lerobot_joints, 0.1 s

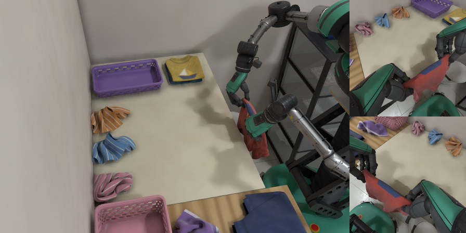R joints 58 66 -60 120 76 -67 50, 420 -160 863, -40 29 -87, 92 16 -37, 3, tips 15 33 125, 22 51 126, 4 52 125, -12 47 121, -27 49 110. L joints 47 27 -49 114 49 -90 59, 419 -12 867, -40 -29 -87, -91 20 36, 2, tips 15 -35 125, 22 -53 126, 3 -52 125, -12 -47 122, -27 -49 109. Torso joints 230. Base. Camera 900 777 1772, -15 -70 -69, -98 20 0
{"right_j1.pos": 58.1, "right_j2.pos": 66.5, "right_j3.pos": -60.0, "right_j4.pos": 120.1, "right_j5.pos": 75.8, "right_j6.pos": -67.4, "right_j7.pos": 49.6, "right_grip.pos": 3, "right_thumb_x.pos": 15.3, "right_thumb_y.pos": 33.4, "right_thumb_z.pos": 125.3, "right_index_x.pos": 21.8, "right_index_y.pos": 51.3, "right_index_z.pos": 126.0, "right_middle_x.pos": 4.4, "right_middle_y.pos": 51.7, "right_middle_z.pos": 125.4, "right_ring_x.pos": -12.4, "right_ring_y.pos": 47.0, "right_ring_z.pos": 121.4, "right_little_x.pos": -27.2, "right_little_y.pos": 48.9, "right_little_z.pos": 109.6, "left_j1.pos": 46.8, "left_j2.pos": 27.4, "left_j3.pos": -48.6, "left_j4.pos": 114.3, "left_j5.pos": 49.1, "left_j6.pos": -89.9, "left_j7.pos": 59.3, "left_grip.pos": 2, "left_thumb_x.pos": 15.0, "left_thumb_y.pos": -35.1, "left_thumb_z.pos": 125.0, "left_index_x.pos": 21.8, "left_index_y.pos": -53.1, "left_index_z.pos": 126.1, "left_middle_x.pos": 3.2, "left_middle_y.pos": -51.7, "left_middle_z.pos": 125.2, "left_ring_x.pos": -12.5, "left_ring_y.pos": -47.2, "left_ring_z.pos": 121.7, "left_little_x.pos": -27.4, "left_little_y.pos": -48.9, "left_little_z.pos": 108.9, "t1.pos": 229.7, "forward.pos": 0.0, "left.pos": 0.0, "turn_left.pos": 0.0}

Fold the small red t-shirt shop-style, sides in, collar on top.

{"right_j1.pos": 58.8, "right_j2.pos": 62.1, "right_j3.pos": -60.7, "right_j4.pos": 113.7, "right_j5.pos": 76.9, "right_j6.pos": -69.2, "right_j7.pos": 46.9, "right_grip.pos": 0, "right_thumb_x.pos": 17.4, "right_thumb_y.pos": 56.0, "right_thumb_z.pos": 117.4, "right_index_x.pos": 20.0, "right_index_y.pos": 39.0, "right_index_z.pos": 121.4, "right_middle_x.pos": 4.7, "right_middle_y.pos": 45.6, "right_middle_z.pos": 122.5, "right_ring_x.pos": -12.4, "right_ring_y.pos": 47.2, "right_ring_z.pos": 121.1, "right_little_x.pos": -27.2, "right_little_y.pos": 48.9, "right_little_z.pos": 109.6, "left_j1.pos": 48.1, "left_j2.pos": 25.4, "left_j3.pos": -48.6, "left_j4.pos": 107.7, "left_j5.pos": 50.8, "left_j6.pos": -89.2, "left_j7.pos": 56.4, "left_grip.pos": 0, "left_thumb_x.pos": 17.2, "left_thumb_y.pos": -56.4, "left_thumb_z.pos": 117.3, "left_index_x.pos": 20.2, "left_index_y.pos": -41.0, "left_index_z.pos": 121.2, "left_middle_x.pos": 4.4, "left_middle_y.pos": -46.2, "left_middle_z.pos": 122.3, "left_ring_x.pos": -12.5, "left_ring_y.pos": -47.2, "left_ring_z.pos": 121.7, "left_little_x.pos": -27.0, "left_little_y.pos": -49.2, "left_little_z.pos": 108.7, "t1.pos": 229.7, "forward.pos": -0.2, "left.pos": 0.0, "turn_left.pos": 0.0}
